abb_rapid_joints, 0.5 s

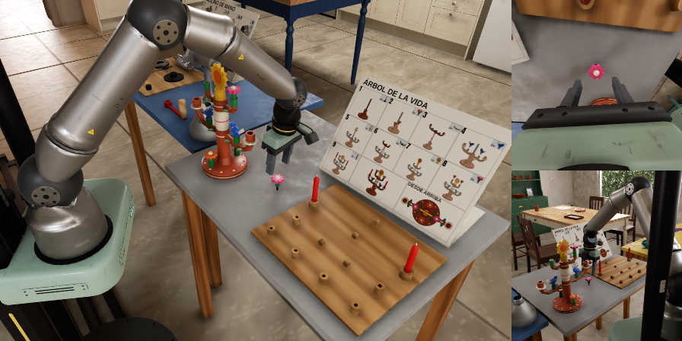R joints -6 36 16 98 -3 50 -109, 533 189 892, -9 10 -99, -76 -65 0, 57. Torso joints 489. Base. Camera 372 -649 1514, 9 79 -60, 99 -12 -1
MoveAbsJ [-5.9,36.0,16.4,97.6,-3.0,50.5,-109.2], vmax, fine, tool0;
g_MoveTo 56.9;
Set_torso [488.7];
Set_base [0.0,0.0,0.0];

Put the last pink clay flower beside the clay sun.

MoveAbsJ [-6.0,37.8,16.2,97.9,-3.5,48.4,-109.1], vmax, fine, tool0;
Set_base [-0.1,0.1,0.0];
